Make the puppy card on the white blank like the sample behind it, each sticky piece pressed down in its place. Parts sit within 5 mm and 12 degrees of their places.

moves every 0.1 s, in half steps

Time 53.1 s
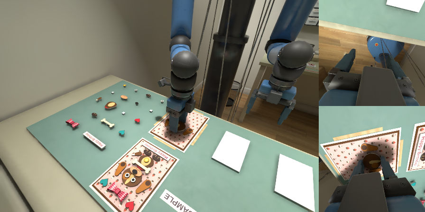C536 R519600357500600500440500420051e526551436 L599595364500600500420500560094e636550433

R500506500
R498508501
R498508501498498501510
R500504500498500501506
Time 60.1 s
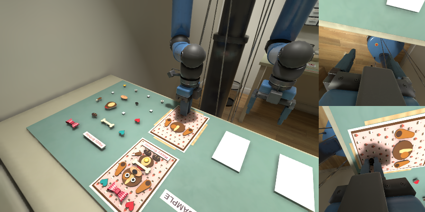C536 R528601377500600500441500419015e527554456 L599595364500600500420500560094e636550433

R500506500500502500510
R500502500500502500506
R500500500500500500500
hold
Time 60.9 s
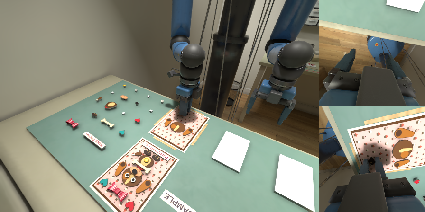C536 R528601377500600500440500420021e527554456 L599595364500600500420500560094e636550433

R502494529513500500500
R503496528513500500500
R501498522510500500500
R501502512
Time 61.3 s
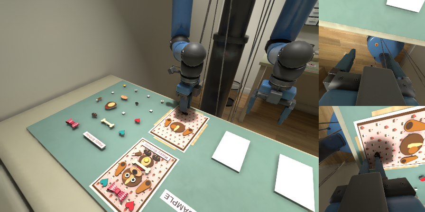C536 R529600383500600508440507420021e528554457 L599595364500600500420500560094e636550433

R501506504
R500506500
R500504500
hold
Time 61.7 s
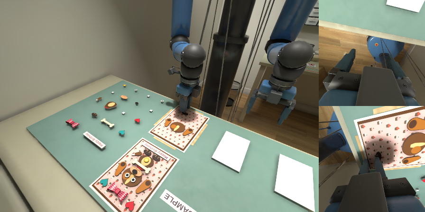C536 R529601383500600509440507420021e527554457 L599595364500600500420500560094e636550433

hold
hold
R500496500490500500500
R497490500482500499500
R482478499487500500500
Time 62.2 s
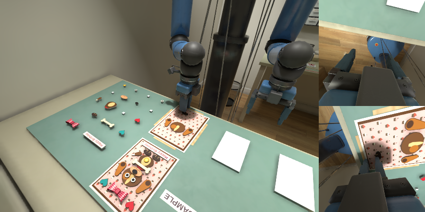C536 R529600383500600502440502420021e527554461 L599595363500600500420500560094e636550433

R463470498496500501506
R440480493
R419494489
R400500488
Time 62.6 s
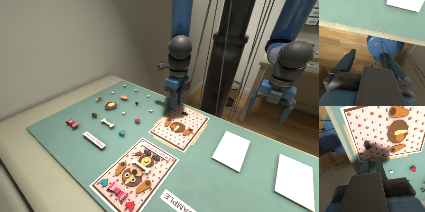C536 R516596382500600500440500420027e527554459 L599595364500600500420500560094e636550433

R387500488
R383500489500502500500
R382500487
R382498487
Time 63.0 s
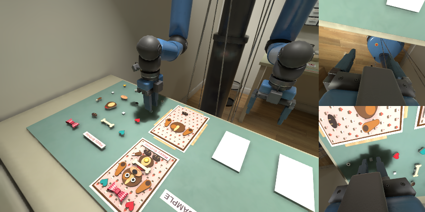C536 R491596379501600500439500420027e523554450 L599595364500600500420500560094e636550433

R382498487
R379500487
R379500487
R382500487
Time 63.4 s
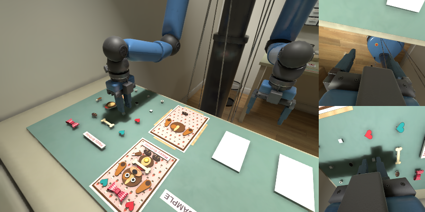C536 R468596376501600500439500420027e512551439 L599595364500600500420500560094e636550433

R385500487500502503500
R400500488
R419502489
R444506492
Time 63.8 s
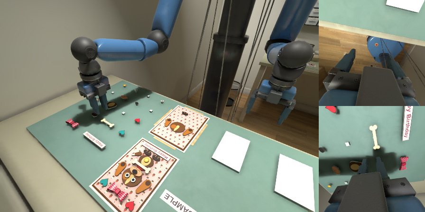C536 R443596374500600500439500421027e499545430 L599595364500600500420500560094e636550433

R466508495
R484510499
R497508500
hold
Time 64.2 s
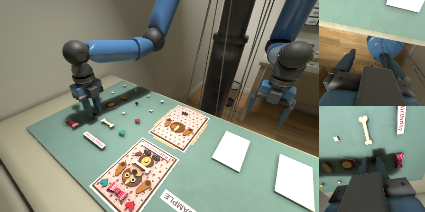C536 R438598373500600500439500421027e496543429 L599595364500600500420500560094e636550433

hold
hold
R499504498500498500500
R496510498502496499500
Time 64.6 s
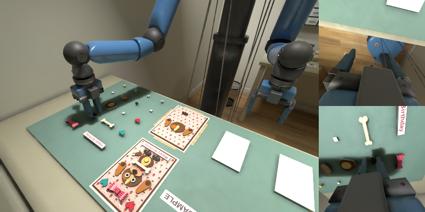C536 R438599373500600500439500421027e496543429 L599595364500600500420500560094e636550433

R496510498
R500510500500500500485
R500506500
hold
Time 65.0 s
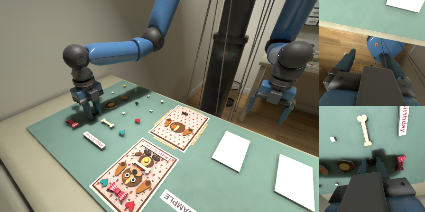C536 R438601373500600500440500420026e495543428 L599595364500600500420500560094e636550433

hold
hold
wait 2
R500494500500500500496
R504486499
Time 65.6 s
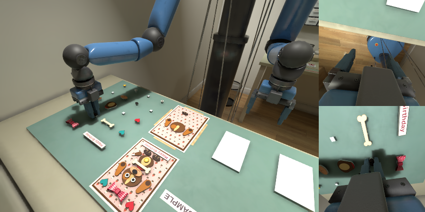C536 R438601373500600500440500420015e495543428 L599595364500600500420500560094e636550433

R520476500
R541472501
R566480500
R589492498
